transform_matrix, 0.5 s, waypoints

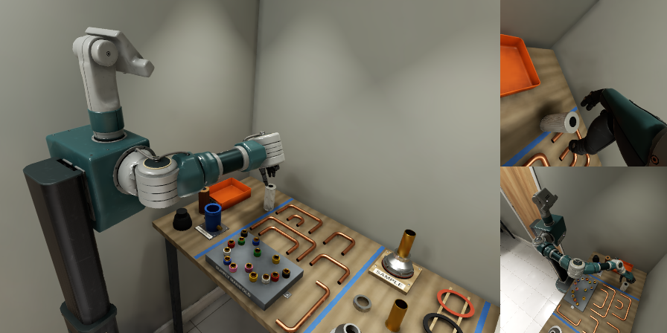R 733 -73 1006, 9 -29 -95, 96 29 0, 70, tips 15 4 125, 24 89 126, 6 89 126, -10 40 66, -22 39 60. Base. Camera -329 -690 1711, 73 50 -47, 59 -81 5
matrix: -0.282 0.956 0.087 0.733 0.909 0.295 -0.295 -0.073 -0.307 -0.004 -0.952 1.006; gripper: 0.070; thumb: 0.015 0.004 0.125; index: 0.024 0.089 0.126; middle: 0.006 0.089 0.126; ring: -0.010 0.040 0.066; little: -0.022 0.039 0.060
base: 0.000 0.000 0.000

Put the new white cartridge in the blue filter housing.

matrix: -0.279 0.956 0.090 0.734 0.910 0.293 -0.295 -0.075 -0.308 -0.001 -0.951 1.005; thumb: 0.015 0.005 0.125; little: -0.021 0.039 0.060
